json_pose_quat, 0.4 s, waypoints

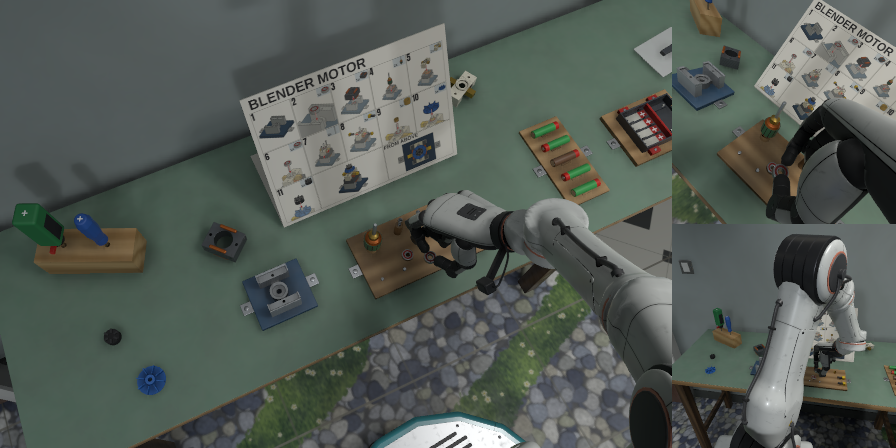R 537 -145 901, -3 17 -99, 98 22 0, 5, tips 25 47 154, 25 85 157, 9 63 89, -14 60 80, -31 59 72. Base. Camera 299 199 1928, 34 -20 -92, -49 -87 0
{"arm": {"position": [0.537, -0.145, 0.901], "rotation": [0.066, -0.622, -0.778, -0.055], "gripper": 0.005, "thumb": [0.025, 0.047, 0.154], "index": [0.025, 0.085, 0.157], "middle": [0.009, 0.063, 0.089], "ring": [-0.014, 0.060, 0.080], "little": [-0.031, 0.059, 0.072]}, "base": [0.000, 0.000, 0.000]}

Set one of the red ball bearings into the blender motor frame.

{"arm": {"position": [0.548, -0.026, 0.927], "rotation": [0.089, -0.436, -0.895, -0.039], "gripper": 0.000, "thumb": [0.026, 0.053, 0.152], "index": [0.026, 0.079, 0.154], "middle": [0.009, 0.062, 0.090], "ring": [-0.015, 0.061, 0.080]}}
